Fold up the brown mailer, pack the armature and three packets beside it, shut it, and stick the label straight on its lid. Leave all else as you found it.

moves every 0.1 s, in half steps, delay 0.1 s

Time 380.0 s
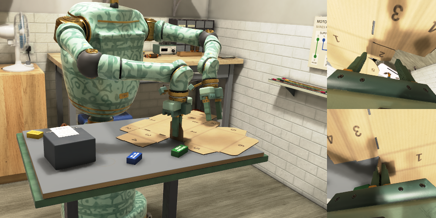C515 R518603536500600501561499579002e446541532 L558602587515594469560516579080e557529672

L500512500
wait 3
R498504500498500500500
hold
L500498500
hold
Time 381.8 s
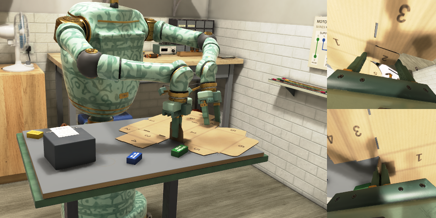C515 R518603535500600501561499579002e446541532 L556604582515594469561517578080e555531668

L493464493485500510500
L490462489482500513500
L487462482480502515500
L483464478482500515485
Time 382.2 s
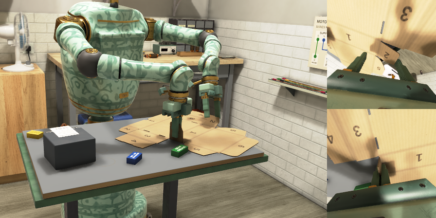C515 R517603535500600501561500579002e446541532 L555597581508591459559529576081e557529673

L478470473493500507500
L475478467502500498477
R501504504 L470502460505500495500
L465528459507500495491
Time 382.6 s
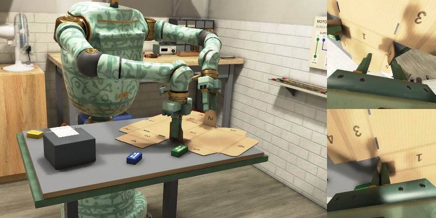C515 R517603535500600501561500579002e446541532 L551590575503589454557536573053e557528671

L471546466505500495500
R503500508499500496526 L480550475504500497500
R518480524501500482500 L488546488
R532462538503502467527 L495534495
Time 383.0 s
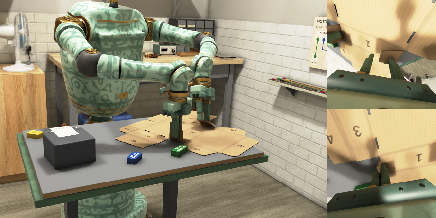C515 R518603535501600501561499579016e446541532 L545599567506591458558531575044e551532660

R540482549504504463500 L496518501
R542518548506504461500
R531534532506506461500
R514528514505506465500 L498516500
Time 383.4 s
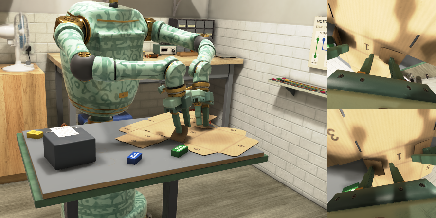C515 R526600545527596504560481578044e440545531 L544601567507590458559531575043e550534659

R505516505503504477500
R499512504505502493500
R489494508515506504500
R474476518524512511480
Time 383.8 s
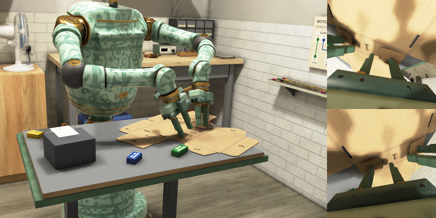C515 R527602546543590504558469575044e433550530 L544601567507591458559530575043e550534659

R459476539528514510500
R450492556526516510484
R458508555526516512500
R472518545526514512500
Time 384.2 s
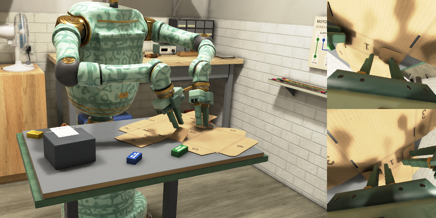C515 R518599556538591518569460561016e427549528 L544601567507591458559530575043e550534659

R480520539526514512500
R481522535524514511500
R487534520515508506500
R497544507 L497512505
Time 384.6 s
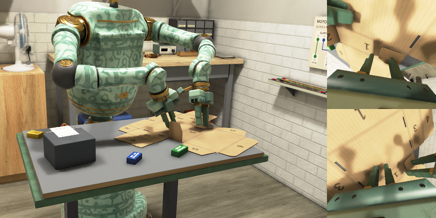C515 R513604564533590530578456546016e425552528 L544601567507591458559530575043e550533659

R500536502 L485490522
L468470545e523468535
L456468557
L441482564500500502526
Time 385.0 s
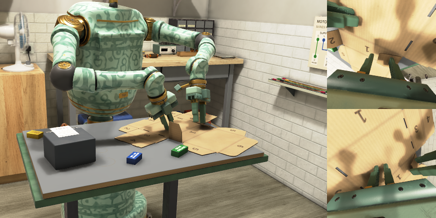C515 R513605564534589531577455545014e425552529 L540598572506590458559531575044e553530663

L432490561510504502500
L427492555521506503500
L419494539525506504500
L411498526525506506500
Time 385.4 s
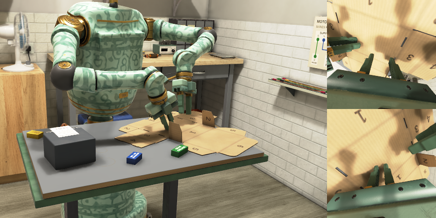C515 R513605564534589530577455545014e425552529 L526595585505593464560526576044e555525667

L408500520525506506500
L407498516525508504500
L407498514525508504500
L407502514525506504500
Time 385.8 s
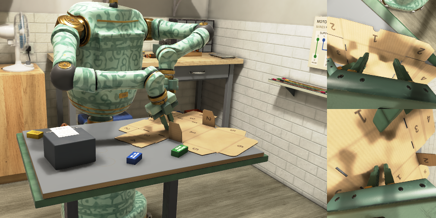C515 R513605564533589530577456545015e425552529 L505595591501598482563514576070e549520654

L409512514525506504500
L419524512523506505500
L451536507515504504500
L486544500
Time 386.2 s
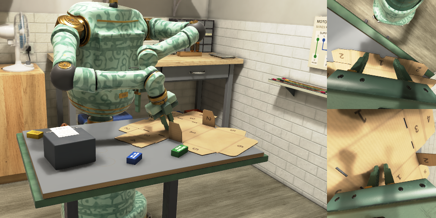C515 R513605564533589530577456545014e425552529 L485597594498600500566501575070e537519640

L502540498
L504530499
L504516497
hold
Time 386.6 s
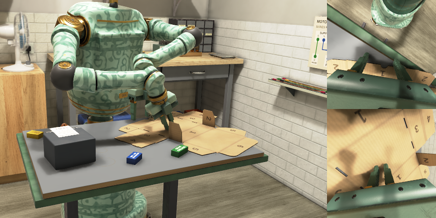C515 R513605564533589530578456545014e425552529 L483606594497600502567500574070e535525638

hold
L508508501500502500500
L510510502500504500500
hold
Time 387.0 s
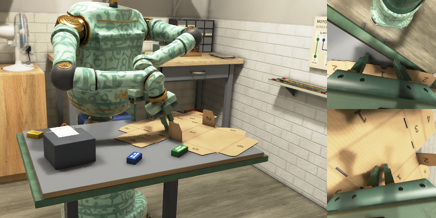C515 R513605564534589530577455545014e425552529 L483606595498600503567500574069e535525638

L510512500
hold
hold
L512508496497500505500
L515504494495502505500
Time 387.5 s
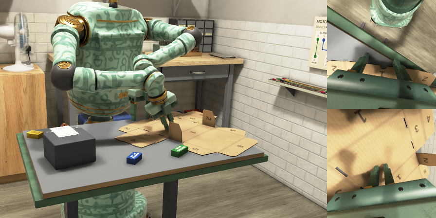C515 R513605564534589530577455545014e425552529 L484606595498600503568499573069e535525638

L521506491496506503500
L519506489498510500500
L517504489503508495500
L511500492507504491500
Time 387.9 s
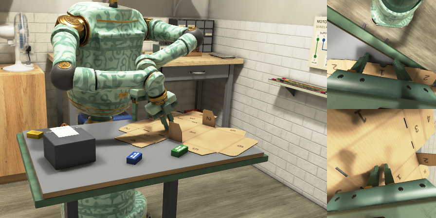C515 R513605564534589530577455545014e425552529 L485606594496600502570501571069e536525639

L511496492506502489500
L511498490507496491500
L512498488501484496500
L514498486496472499500
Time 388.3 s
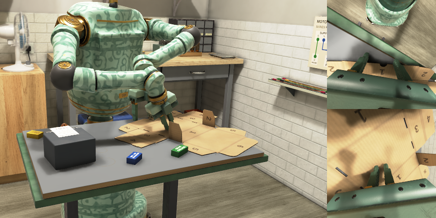C515 R513605564534589530577455545015e425552529 L486605594502600508569493572069e533523636

L511496490490474489500
L507494493487484478500
L511488490489496469500
L515480490493508467500
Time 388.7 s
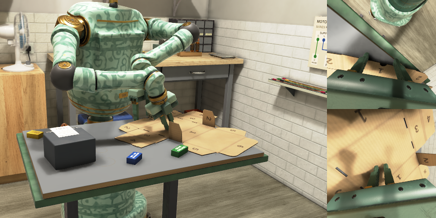C515 R513605564534589530577455545014e425552529 L486604593511599503556491583069e528517632

R500534502 L522472485502520473500
L527468480509528482500
L533468475509532491500
L538474472505532495508
